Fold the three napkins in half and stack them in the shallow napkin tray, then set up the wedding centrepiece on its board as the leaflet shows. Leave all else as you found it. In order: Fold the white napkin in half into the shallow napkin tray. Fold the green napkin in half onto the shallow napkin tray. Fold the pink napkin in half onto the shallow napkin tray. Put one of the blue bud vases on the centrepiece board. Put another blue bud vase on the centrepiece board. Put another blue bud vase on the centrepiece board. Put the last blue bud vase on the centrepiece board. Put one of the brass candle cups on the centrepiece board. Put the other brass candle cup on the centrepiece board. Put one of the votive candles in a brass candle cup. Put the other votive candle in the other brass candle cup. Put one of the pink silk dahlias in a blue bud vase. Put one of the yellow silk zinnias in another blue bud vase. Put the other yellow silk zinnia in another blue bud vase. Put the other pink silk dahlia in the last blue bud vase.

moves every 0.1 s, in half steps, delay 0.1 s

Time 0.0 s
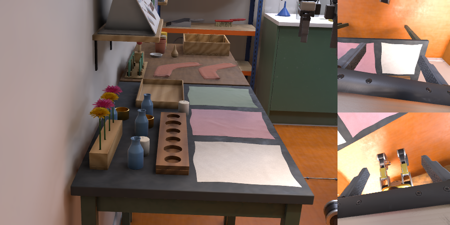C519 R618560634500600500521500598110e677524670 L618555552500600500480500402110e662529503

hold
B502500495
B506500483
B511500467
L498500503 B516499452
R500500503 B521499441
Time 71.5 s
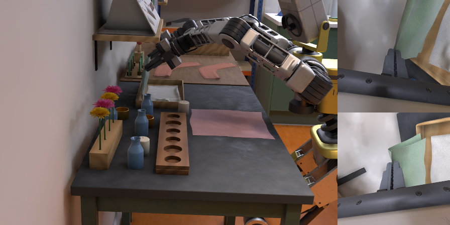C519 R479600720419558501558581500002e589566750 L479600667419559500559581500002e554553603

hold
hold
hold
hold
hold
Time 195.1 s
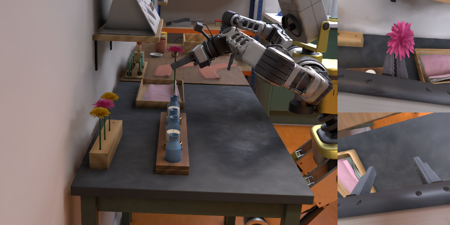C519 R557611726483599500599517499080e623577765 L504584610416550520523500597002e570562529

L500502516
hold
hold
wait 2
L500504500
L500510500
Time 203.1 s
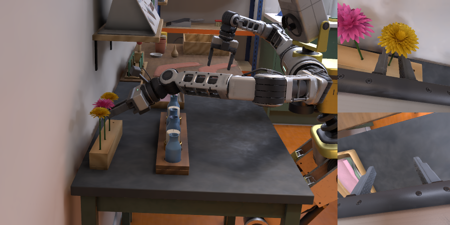C519 R557610726483599500599517499080e623577765 L456610560413550501500500600022e567577526

L499500502500500500497
hold
hold
hold
hold
L500500500500500500497
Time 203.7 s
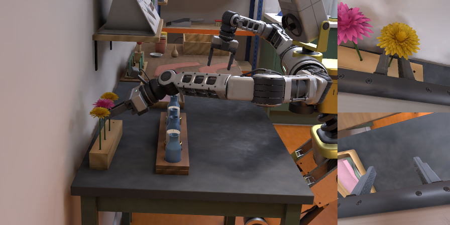C519 R557610726483598500598517499080e623577765 L455611560413550500500500600019e567577526

hold
L500500500500500500497
hold
L500500500500500500497
hold
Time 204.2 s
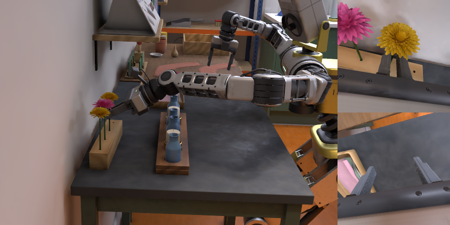C519 R557610726483599500599517499080e623577765 L455611560413550500500500600010e567577526

L500500500500500500497
hold
L500500500500500500497
hold
hold
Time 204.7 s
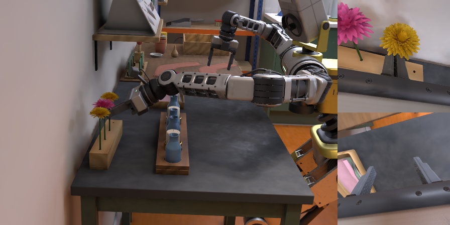C519 R557610726483599500599517499080e623577765 L455611560413550500500500600003e567577526

hold
L500488500
L500476500500500500507
L500464500
L500458500
L500452500
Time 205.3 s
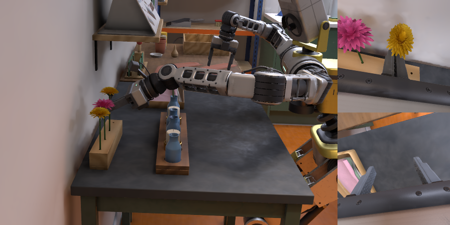C519 R557610726483599500599517499080e623577765 L455605560413550500500500600002e567575526

L502450501
L506454502
L516458505
L527460511
L536464516e517482491
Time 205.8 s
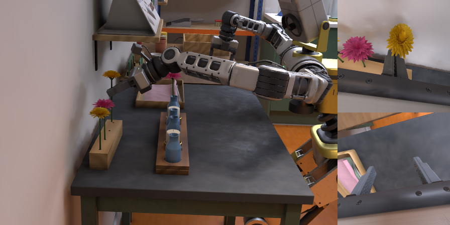C519 R557611726483599500599517499080e623577765 L458593561413550500500500600002e568572526

L542468518
L545474517
L542482518
L540486516
L542490518
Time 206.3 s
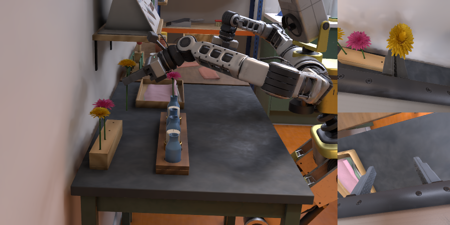C519 R557611726483599500599517499080e623577765 L469586566413550500500500600002e573569523

L546490519
L546490519
L549492518
L549494518
L549494518
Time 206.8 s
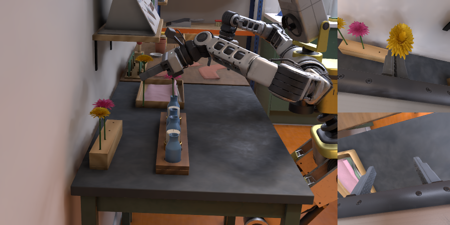C519 R557611726483599500599517499080e623577765 L482583571413550500500500600002e578570520

L548496517e516494492
L546496516
L545498515
L543500513
L543502510
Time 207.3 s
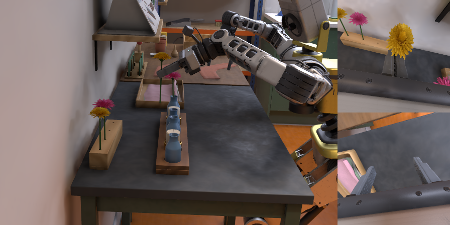C519 R557611726483599500599517499080e623577765 L494582575413550500500500600002e582569517

L543506510
L537508508
L526508505
L514506501
hold
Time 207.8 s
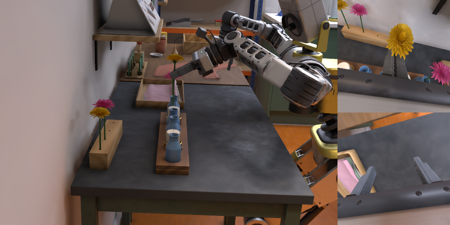C519 R557611726483599500599517499080e623577765 L504584578413550500500500600002e585571515

L500500500
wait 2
L500504500
L500508500
L500514500
L500518500
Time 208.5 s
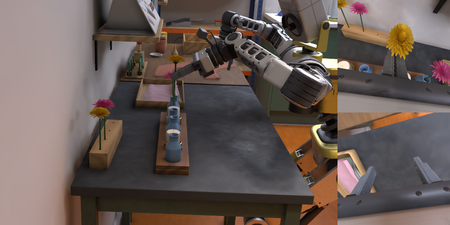C519 R557610726483599500598517499080e623577765 L504585577413550500500500600002e585571515

L500518500
L502520501
L500520500
L500522500
L500522500
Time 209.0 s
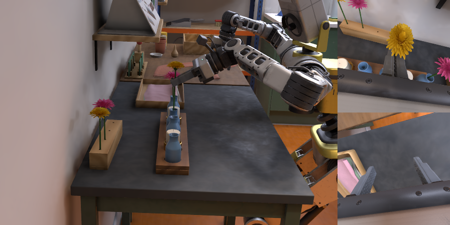C519 R557610726483599500598517499080e623577765 L504590578413550500500500600002e586573515

L500524500
L500524500
L500526500
L500528500
L500530500e503500500
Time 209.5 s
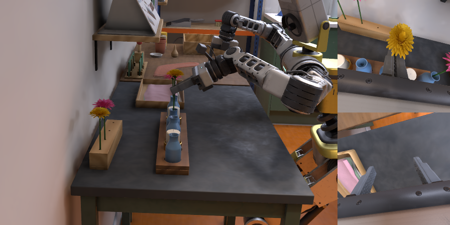C519 R557610726483599500598517499080e623577765 L504596578413550500500500600002e586576514

L500530500e501504498
L500526500e500504500
L500526500e498508499
L500522500e500504500
L501518498e500506500
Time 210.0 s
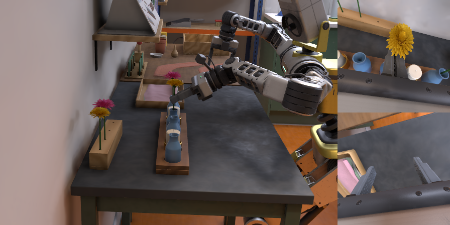C519 R557610726483599500599517499080e623577765 L504604578413550501500500600002e586577514

L500510500
hold
hold
hold
L500500500500500500524
hold
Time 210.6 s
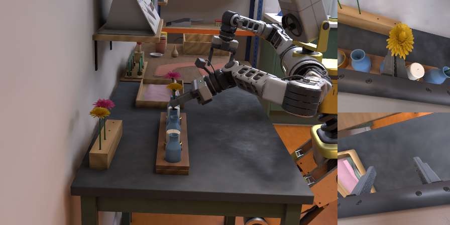C519 R557610726483598500598517499080e623577765 L504606578413550500500500600002e586578514

hold
hold
hold
hold
L503500500
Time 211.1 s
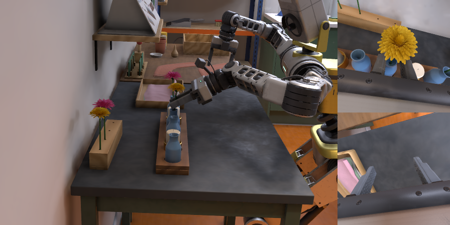C519 R557610726483599500598517499080e623577765 L504606578413550500500500600026e586578514

L510496500
L518492499
L528488499
L536484500
L538482500
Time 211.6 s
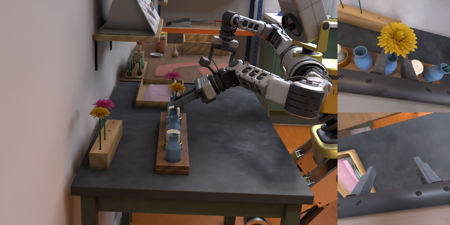C519 R557611726483599500599517499080e623577765 L508605578413550501500500600026e588579513

L536484496
L525488481
L511494463
L500494442
L494494429498500499503
